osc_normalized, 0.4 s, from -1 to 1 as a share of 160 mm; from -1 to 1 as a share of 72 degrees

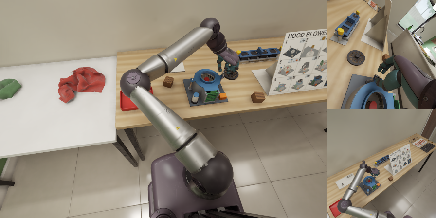R 508 -219 124, -2 -6 -100, -29 -96 6, 22, tips 15 29 124, 24 65 125, 6 66 125, -10 41 60, -22 40 54. Base. Camera 11 145 646, 51 -7 -86, -13 -99 0

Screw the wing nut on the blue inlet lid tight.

[-0.009, 0.017, 0.003, 0.002, 0.002, 0.555, 0.53, 0.000, 0.000, 0.000, 0.000, 0.000, 0.000, 0.000, 0.000, 0.000, 0.001, 0.005, 0.028, 0.008, -0.005, 0.022, 0.000, 0.000, 0.000]
